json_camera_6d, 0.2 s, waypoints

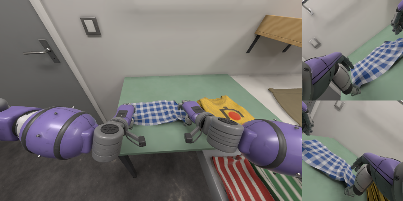R 149 73 479, -4 41 91, -14 -91 40, 61, tips 15 9 124, 21 85 125, 4 85 126, -13 85 122. L -89 84 469, 0 40 91, -2 91 -40, 61, tips 15 -9 125, 21 -85 126, 3 -85 125, -13 -86 121. Base. Head 0 45. Camera 1250, 0 -71 -71
{"right": {"position": [0.149, 0.073, 0.479], "rotation": [-0.989, 0.113, -0.096, -0.142, -0.906, 0.399], "gripper": 0.061, "thumb": [0.015, 0.009, 0.124], "index": [0.021, 0.085, 0.125], "middle": [0.004, 0.085, 0.126], "ring": [-0.013, 0.085, 0.122]}, "left": {"position": [-0.089, 0.084, 0.469], "rotation": [1.000, 0.020, -0.006, -0.020, 0.914, -0.405], "gripper": 0.061, "thumb": [0.015, -0.009, 0.125], "index": [0.021, -0.085, 0.126], "middle": [0.003, -0.085, 0.125], "ring": [-0.013, -0.086, 0.121]}, "base": [0.000, 0.000, 0.000], "head": [-0.001, 0.784]}

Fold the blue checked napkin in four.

{"right": {"position": [0.147, 0.058, 0.467], "rotation": [-0.963, 0.200, -0.179, -0.260, -0.856, 0.446], "gripper": 0.063, "thumb": [0.015, 0.008, 0.124], "index": [0.021, 0.085, 0.125], "middle": [0.004, 0.086, 0.126], "ring": [-0.013, 0.086, 0.122]}, "left": {"position": [-0.090, 0.070, 0.459], "rotation": [0.991, 0.102, -0.084, -0.130, 0.873, -0.469], "gripper": 0.062, "thumb": [0.015, -0.008, 0.125], "index": [0.021, -0.085, 0.126], "middle": [0.004, -0.085, 0.125], "ring": [-0.013, -0.085, 0.121]}, "base": [0.000, 0.000, 0.000], "head": [-0.002, 0.783]}
